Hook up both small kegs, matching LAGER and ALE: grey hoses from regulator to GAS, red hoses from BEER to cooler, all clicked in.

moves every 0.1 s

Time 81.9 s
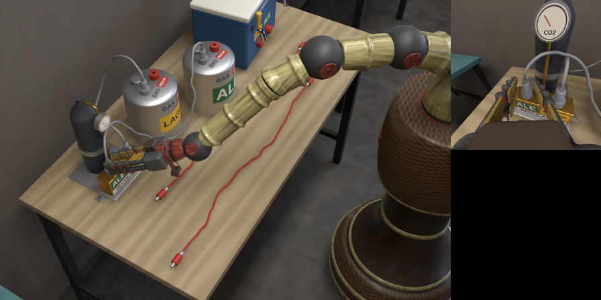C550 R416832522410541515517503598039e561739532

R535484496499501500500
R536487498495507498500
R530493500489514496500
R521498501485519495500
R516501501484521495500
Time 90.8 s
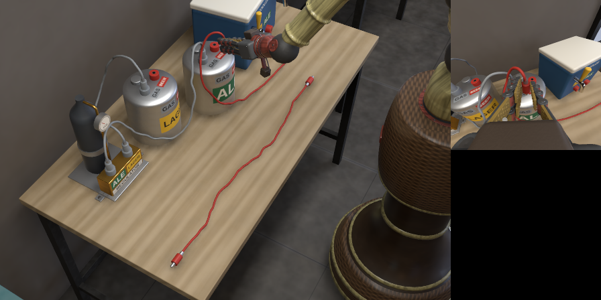C550 R499791609444547568578503563019e604677560

R488502539506501501500
R485504534
R486504526
R489503519
R494501510
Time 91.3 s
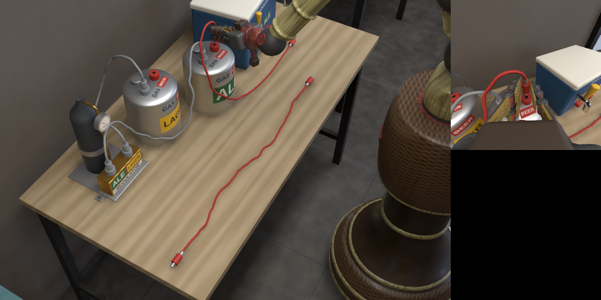C550 R491794624444543571578500562019e598683567

hold
hold
hold
hold
hold
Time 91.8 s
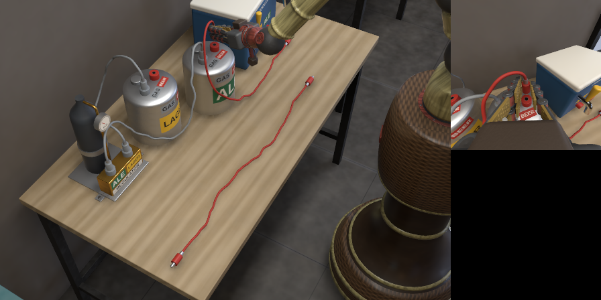C550 R491794625444543571578500562019e597684567

hold
R502499500
R502504500500500501500
R502509499
R502512499500500501500
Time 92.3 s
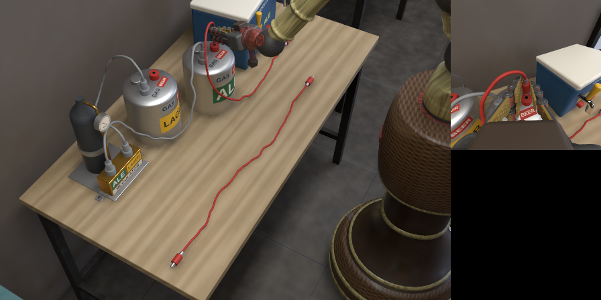C550 R491796625444542571578501562019e596685567

R502509499
R502507500
R502505501
R502506501
R502506501499500499500
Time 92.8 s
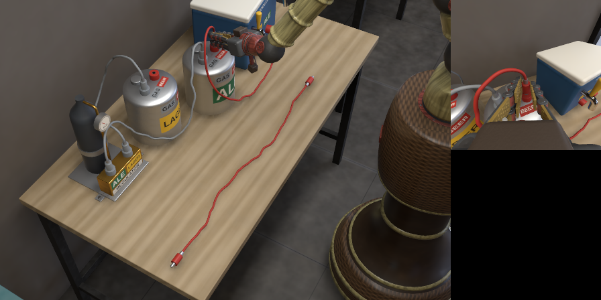C550 R491800624443542571578501562019e594688567

R502506500
hold
hold
hold
R503507501498500498500
R504513500
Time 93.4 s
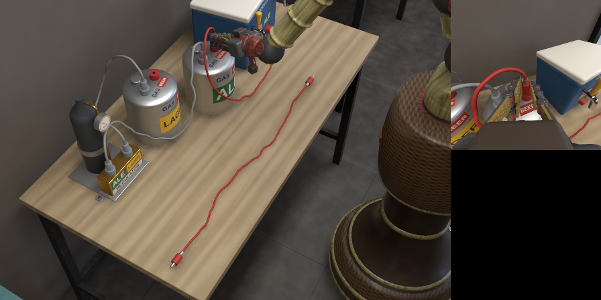C550 R491801624444542571579501562019e593688567

R505518500497500497500
R505523500496500496500
R506524501496500495500
R507528500495500494500
R507529500
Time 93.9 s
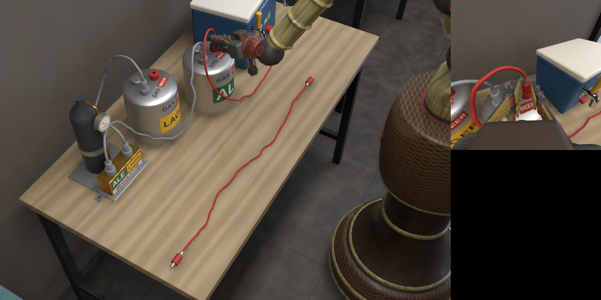C550 R491804624444543571579500562020e591690568

R506527501
hold
hold
R505519501496500496500
R504512501497500497500
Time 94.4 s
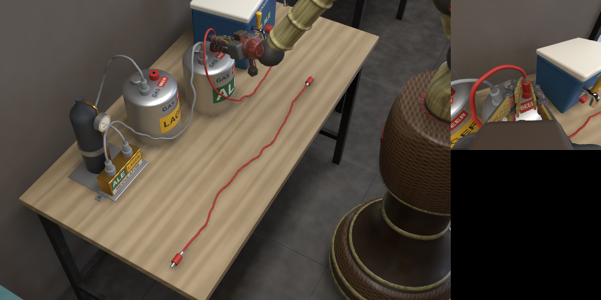C550 R491804624444542571579501562019e591691568

R503504501499500499500
R502497501500500500500
R501496501
hold
hold
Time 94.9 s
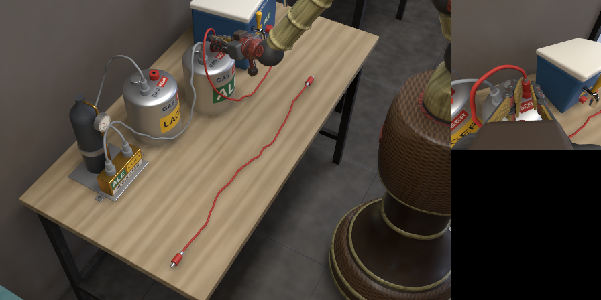C550 R491804624444543571579501561019e592690567

R503497500
hold
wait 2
R503497500500500500520
hold
hold
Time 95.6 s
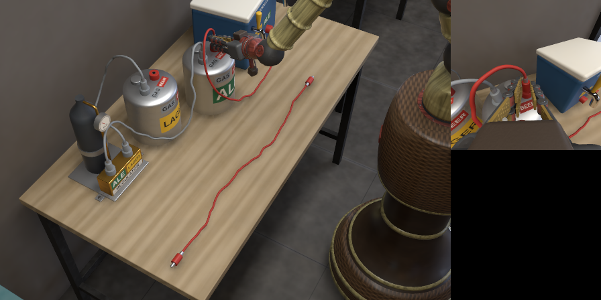C550 R491804624444543571579501562019e593689567

hold
hold
hold
hold
hold
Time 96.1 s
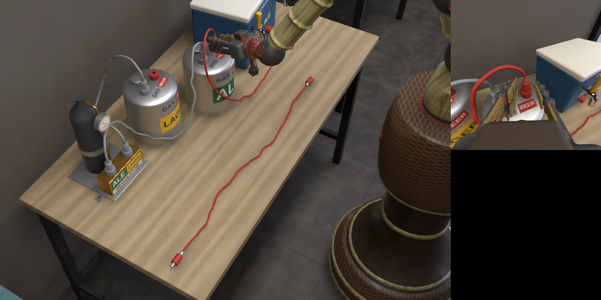C550 R492803624444543571579501562039e593689567

R502498499
R506493494500500501500
R512488485
R518484474
R520485462499500500500
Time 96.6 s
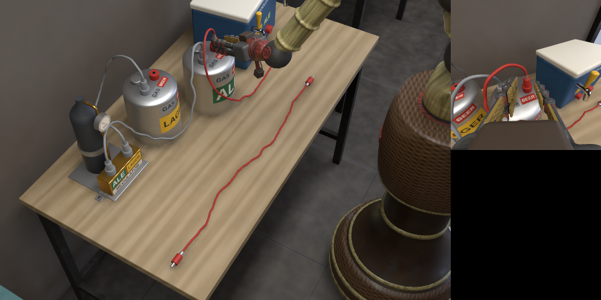C550 R497799616443542571579501562039e597685564

R514491451496500499500
R505500444492502499500
R494509440488505500500
R487515438485508500500
R485518437482510500500
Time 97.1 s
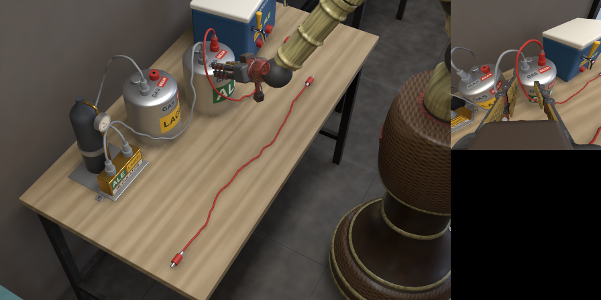C550 R496802586449555566583512554039e599683550

R486517436481512501500
R486516437480512501500
R486516437478512501500
R486516437477512501500
R486516437476513501500
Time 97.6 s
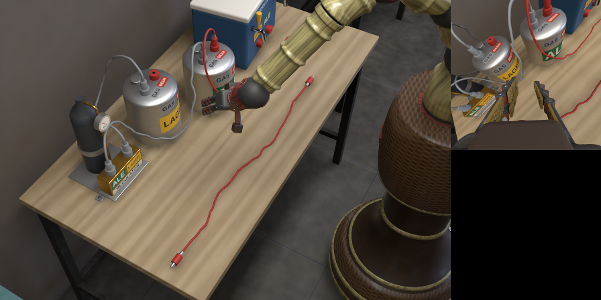C550 R488812553462576552592528527039e592689538

R485516437476513501500
R485516437475513500500
R486516437474512499500
R486515437474512499500
R486515438474512499500
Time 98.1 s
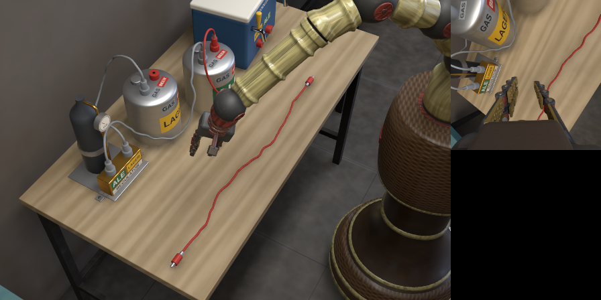C550 R480821519473593523595530491039e585697532

R485515439474512499500
R485515439474512499500
R486515438474512498500
R486515438474512498500
R485515438474511498500
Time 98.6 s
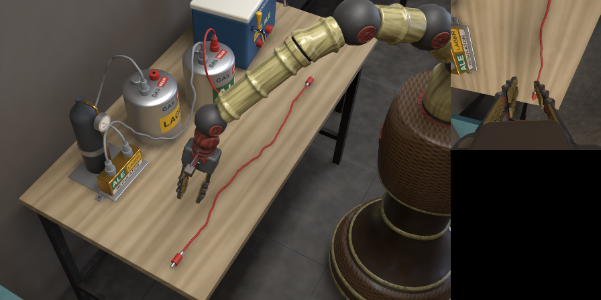C550 R473830487478597486591515460039e577709527

R485517439475510497500
R487521445479509497500
R489526456485506499500
R492528470492503500500
R495525484496501501500
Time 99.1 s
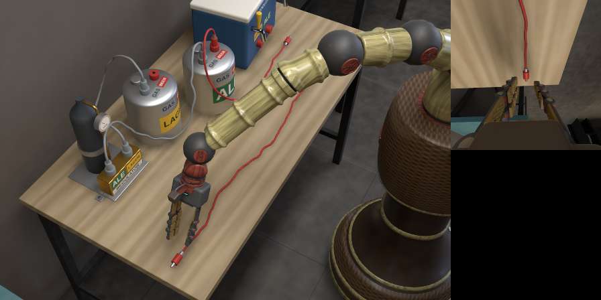C550 R466843463479591465586500449039e569727521

R498517494
R500508500
hold
hold
hold
hold
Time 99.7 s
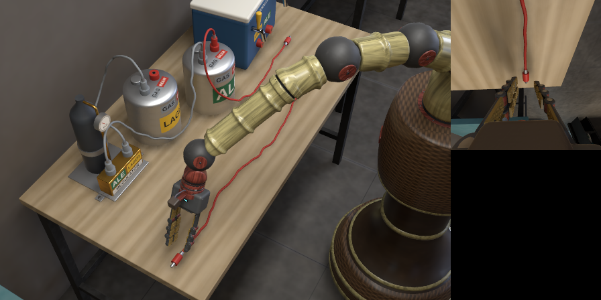C550 R466846462478591464586500449039e568732520

R501503501500500500492
R501509500
R501515499
R499516498
R499515498
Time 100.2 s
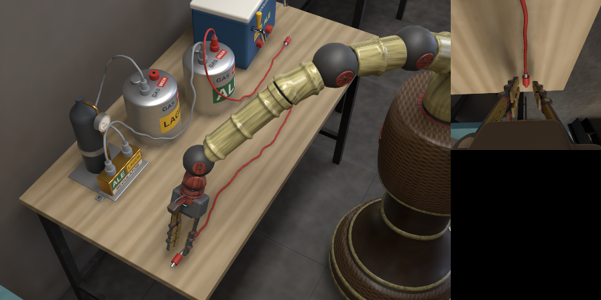C550 R465852461478591464586500449031e567737520

R500514498500501500500
R501511498
R501509499
R501504500
hold
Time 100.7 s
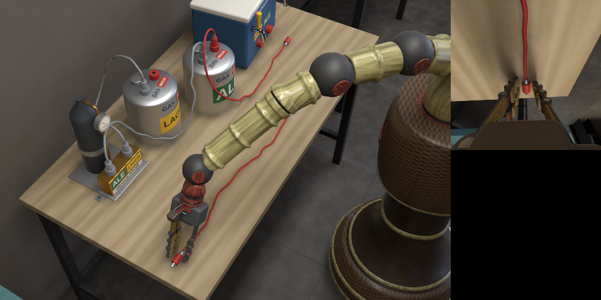C550 R465859460478591464585500448031e565743519

hold
hold
R502498501500500500469
hold
hold
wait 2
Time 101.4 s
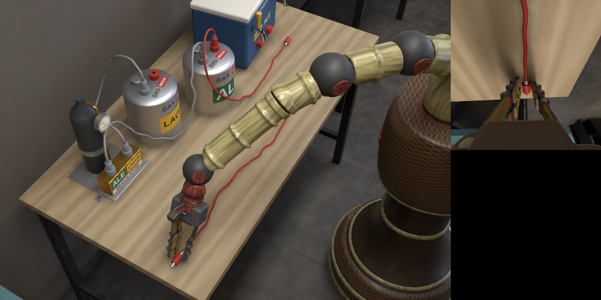C550 R465859460478591464585500448021e566742519

hold
R501497501
hold
hold
hold
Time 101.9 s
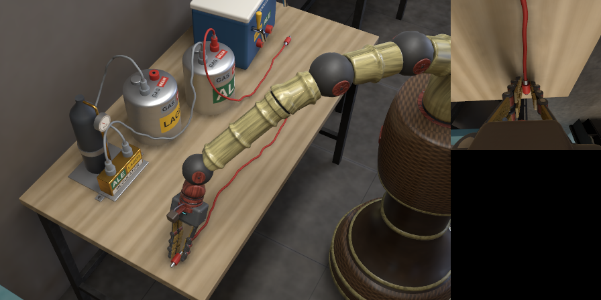C550 R465859460478591464585500448019e565743519

hold
hold
R502493501
R502485501
R502472503500499501500
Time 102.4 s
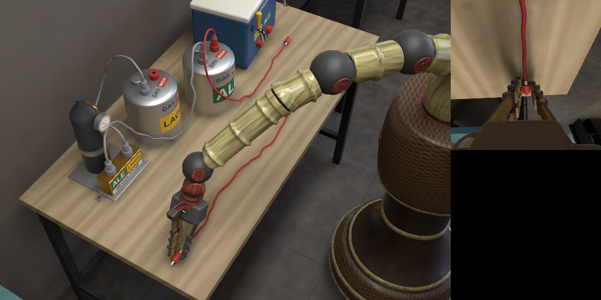C550 R465856460478591464585500448019e566741519

R502460507501499501500
R501453516506496501500
R501451527512492501500
R501456540518488502500
R500463550522486503500
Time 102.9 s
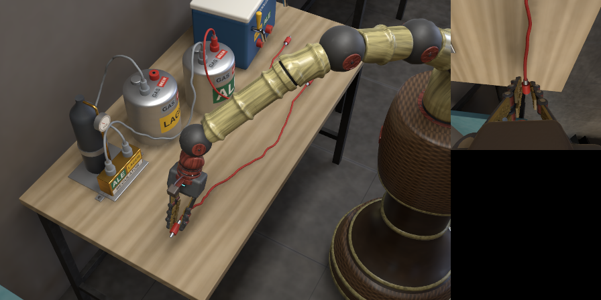C550 R465834473478595478591512461019e570725522

R500470556523485503500
R500473559524485503500
R500474560524485504500
R500473560525486504500
R501473559525486504500
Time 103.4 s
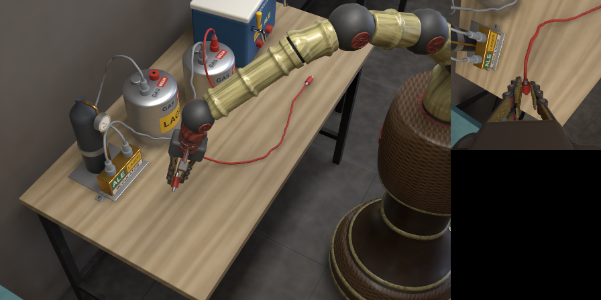C550 R464821503473596511596528494019e574713526

R500473559525485504500
R500473559524485503500
R500473560524485503500
R500472560524485504500
R500472559525485504500
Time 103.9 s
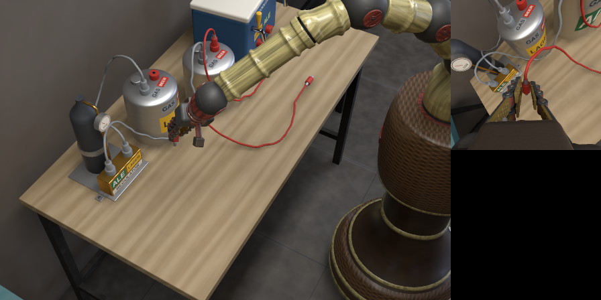C550 R463808533460583539590529532019e580702532

R500472558525485504500
R499473558524485504500
R499473559524485504500
R498473559524485504500
R495477557523486504500
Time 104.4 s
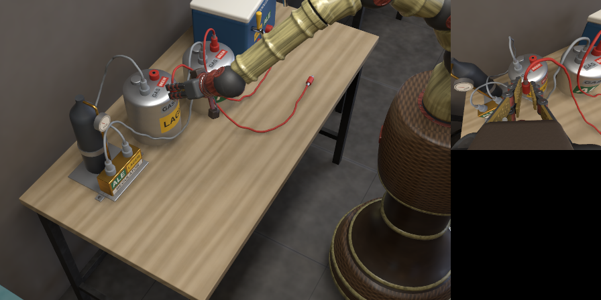C550 R461795562442559555576515564019e587693541

R490481555522487504500
R484488550519489503500
R480495544514491502500
R477500537508495502500
R476503532
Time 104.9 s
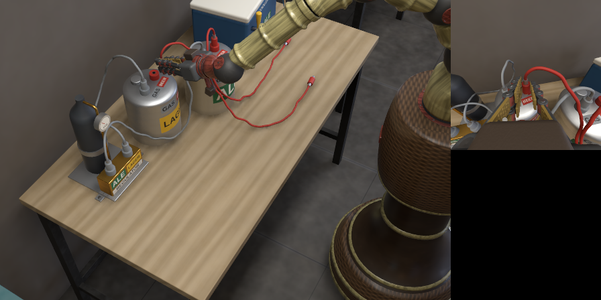C550 R451792585431543558565501576019e584697551

R477505526502499501500
R481505520
R488502513
R496499506
hold
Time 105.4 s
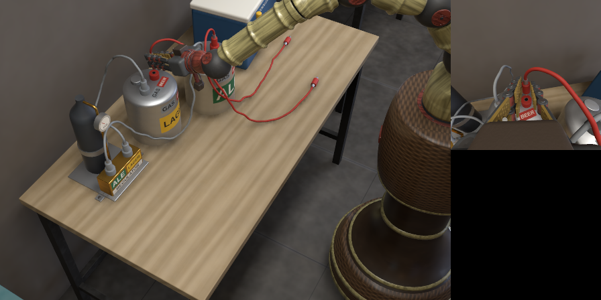C550 R444794592431542558564500577019e579703555

hold
hold
hold
R501499501
R501499501
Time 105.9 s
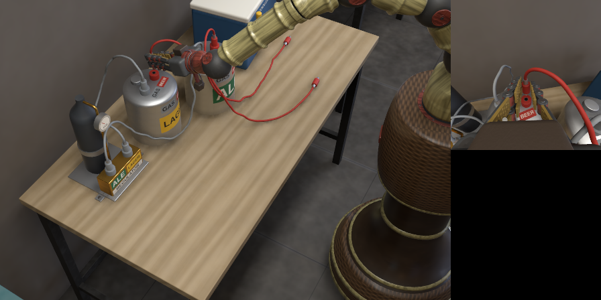C550 R444794592431542558564500577019e579703555

hold
Re491498501
hold
hold
R502505500
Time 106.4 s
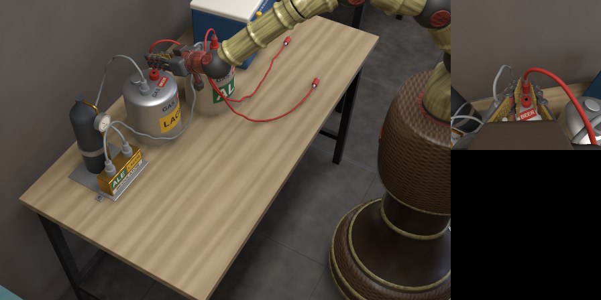C550 R444794592430542558564500577019e578703555

R503511499
R502513499500500501500
R501509500
R502506500
R503505501
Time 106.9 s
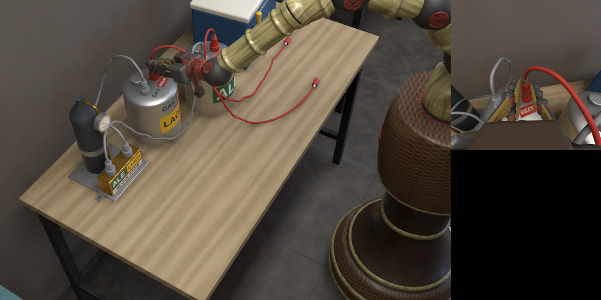C550 R444800592430541558564501577019e576706555

R502505501500500499500
R502508501499500498500
hold
hold
hold
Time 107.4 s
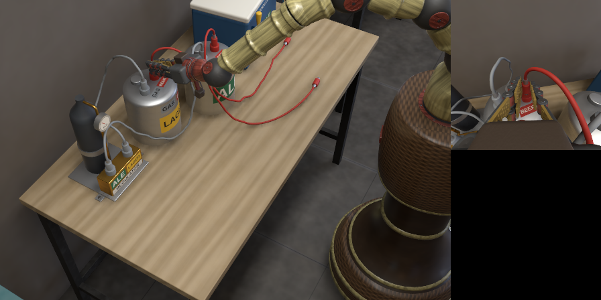C550 R444801592430542558564500577019e576708555

hold
hold
hold
R503512501499500498500
R503516501498500497500
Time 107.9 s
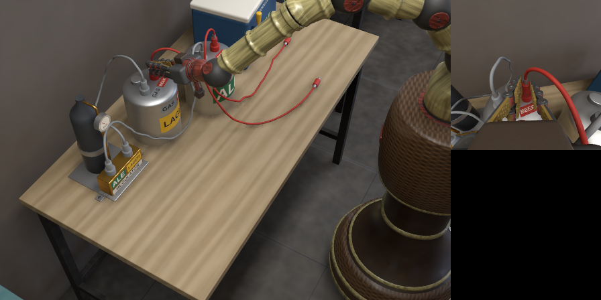C550 R444802592431542559564500576019e575708554

R504521501498500496500
R504523501497499496500
R505528501497499495500
R505533502496500494500
R505537502496500493500
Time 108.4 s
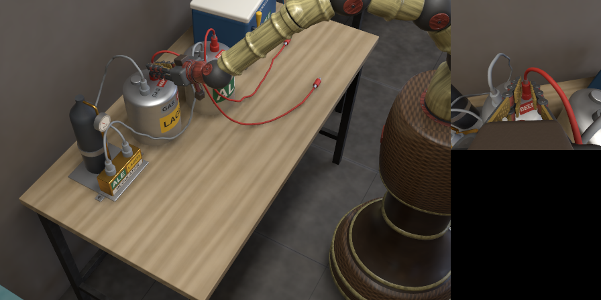C550 R444803591431543558565500576019e574710555

R505536502496500493500
R505536502
hold
hold
hold
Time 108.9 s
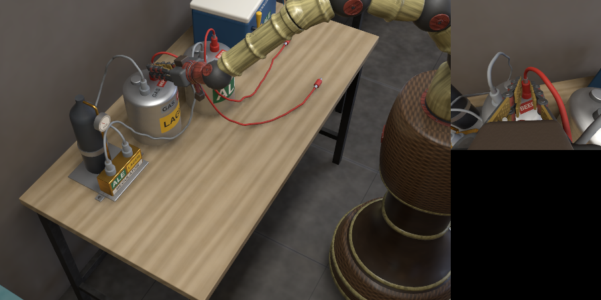C550 R444804591431543558565501576019e573711555

hold
hold
R504529503497499494500
R503523503498499495500
R503514502499500497500
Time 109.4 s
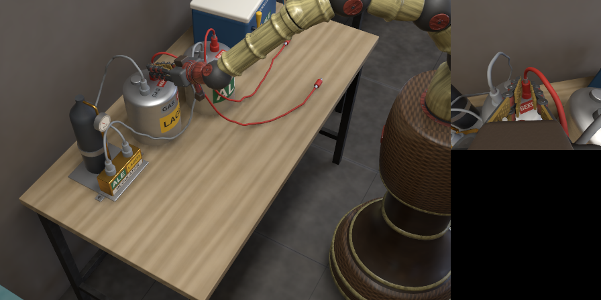C550 R444804591431543558565501576019e574711555

R502505502499500499500
R501498502500500500500
R501493502500500501500
R501492502
Re492496499
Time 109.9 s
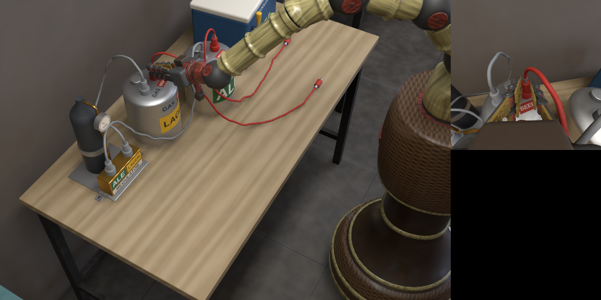C550 R444804591431543558565501576019e575709555

hold
hold
R503497501500500500500
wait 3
R502498501500500500500
hold
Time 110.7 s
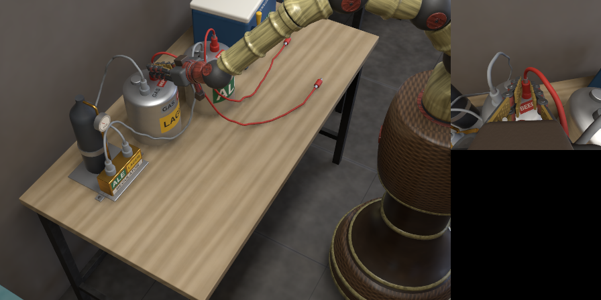C550 R444804591431544558565501576019e575708555

hold
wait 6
R502498501500500500520
hold
hold
hold
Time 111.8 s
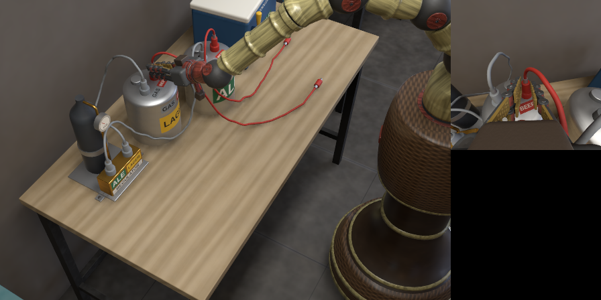C550 R444804592431544558564501576024e575708555

hold
R501499500
hold
hold
R504495499500500501500
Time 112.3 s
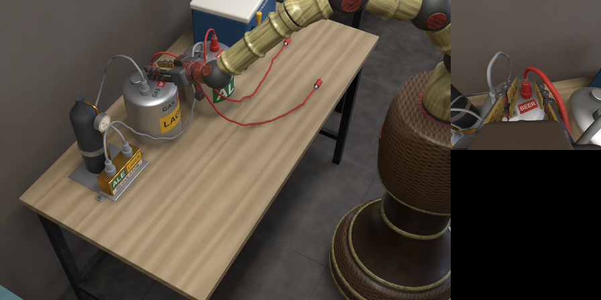C550 R444804591431544558565501576039e575708555

R509489495501500502500
R517483489
R525480481
R533479476499501500500
R540480472498503499500
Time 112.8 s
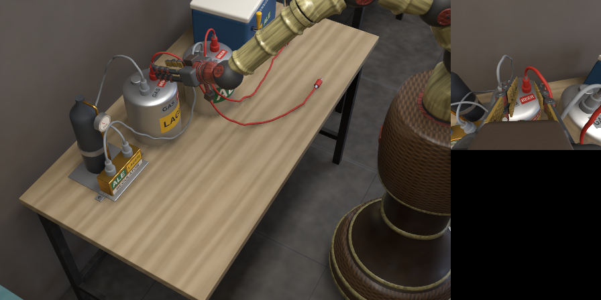C550 R453797584430542558564502576039e583699551

R545479471496506499500
R550479472494510498500
R555484480492513497500
R560491496491514497500
R561500514490514497500
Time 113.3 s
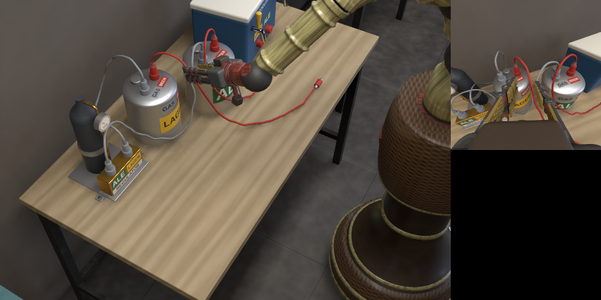C550 R479789573441550563576507565039e598684545

R558506529490514498500
R554510538491514498500
R550514542491514497500
R547516545491514497500
R546516546491513497500
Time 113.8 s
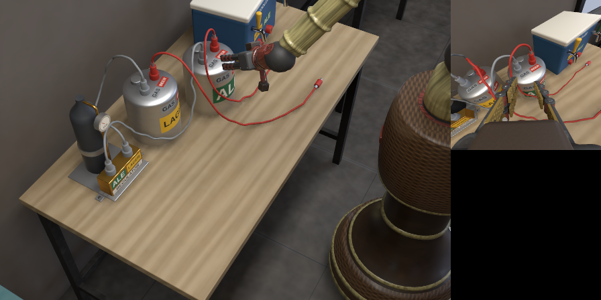C550 R506795591458563566589513544039e609677553

R546516547491513497500
R545515546491514498500
R545515546491514498500
R545516546491513498500
R544516546491513498500
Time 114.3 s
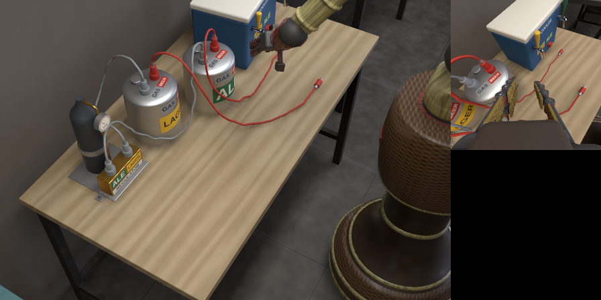C550 R528804615476575562597515520039e616674564

R544516546491513497500
R542515546491513497500
R541517548491513498500
R537518550492513498500
R532519552492513498500
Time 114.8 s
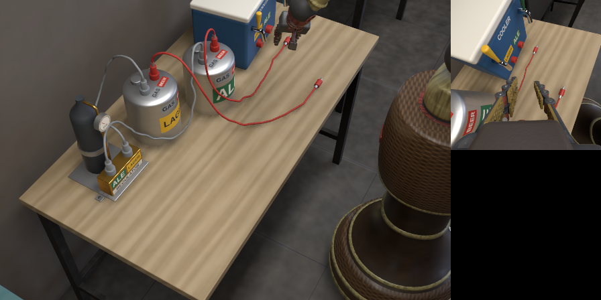C550 R549813639492585552599512495039e618674578

R526520554492513498500
R520523556492513498500
R512524557492513498500
R504525557492513497500
R497525556492512498500
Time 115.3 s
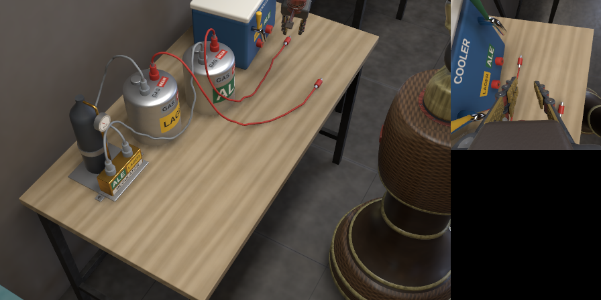C550 R557826668507592538595505470039e610684600

R494528553493511498500
R495530546495509499500
R498532534497506500500
R500530521499503500500
R501524510
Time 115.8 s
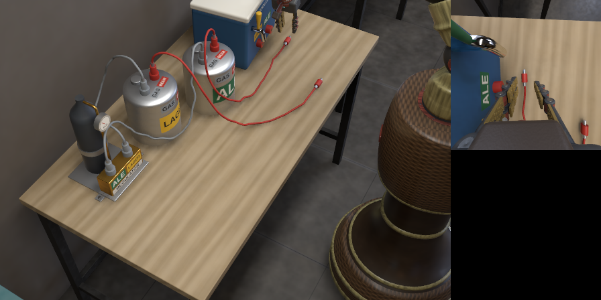C550 R555843690514595526590499457039e601703619

R500515503
hold
hold
hold
R501499499
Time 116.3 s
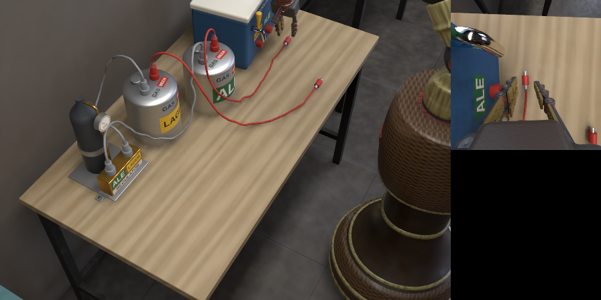C550 R555847691514595527590500457039e600706621

hold
hold
R500498497
hold
Re495499503
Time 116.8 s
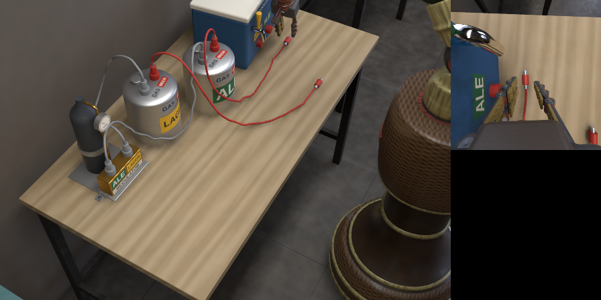C550 R555847691513595528590500457039e600706621

hold
R501498499
R501498499500500500492
R501502499
R500508499
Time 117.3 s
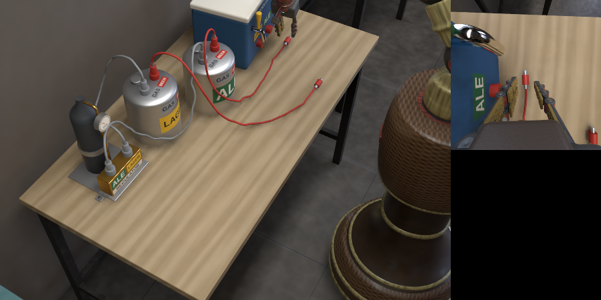C550 R555848691513595528590500457039e599706621

R500514498
R500516499
R501516499
R501514500
R501511500
